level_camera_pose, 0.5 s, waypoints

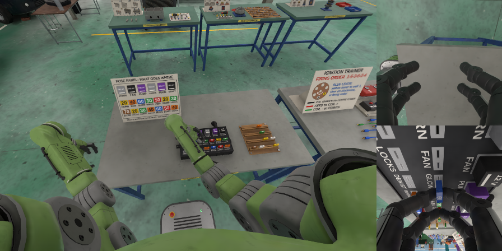R 75 733 389, 57 82 8, -13 0 99, 2, tips 18 -8 145, 18 9 146, -18 5 146, -18 -5 146. L -504 684 253, 0 100 0, -13 0 99, 60, tips 19 38 147, 18 -38 147, -18 -37 147, -18 38 146. Base. Head -7 56. Camera 814, 0 83 56, 100 0 0
R519683347557582508487500599002t500500500i500500500m500500500r500500500 L374671313500600500487500599060t500500500i500500500m500500500r500500500 B500500500 E500500

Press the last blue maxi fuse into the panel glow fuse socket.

R519687347557582508487500599000t500523487i500467479m500466476r500534476 Lt500501500i500499500
